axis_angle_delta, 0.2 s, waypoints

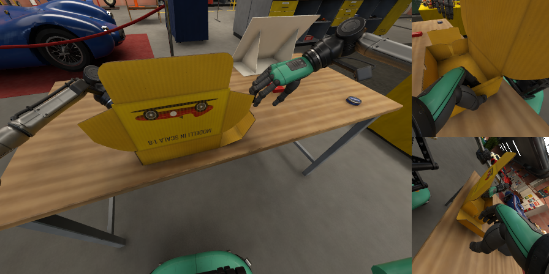R 538 -264 923, 14 21 -97, -13 97 20, 63, tips 15 8 125, 21 85 126, 4 86 125, -12 86 122, -28 88 109. L 497 132 819, -57 2 -82, 1 100 1, 3, tips 15 -34 124, 18 -53 125, 3 -51 125, -12 -52 120, -28 -49 109. Base. Head -9 35. Camera 188 -14 1192, 64 -12 -76, -15 -99 4

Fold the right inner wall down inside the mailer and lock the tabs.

right position: 0.4 -4.4 -2.9; rotation: 0.91 -0.39 0.16 5.1; gripper: 6.2; thumb: 0.0 0.0 0.0; index: 0.0 0.0 0.0; middle: 0.1 0.1 0.0; ring: 0.0 0.0 0.0; little: 0.0 -0.1 0.0
left position: 0.0 0.1 -0.4; rotation: 0.32 0.88 0.34 0.7; gripper: 0.0; thumb: -0.3 -2.6 -1.1; index: 0.2 1.8 -0.8; middle: 0.1 0.8 -0.4; ring: 0.0 0.0 0.0; little: 0.1 -0.1 0.0
base: 0.0 0.0 0.0
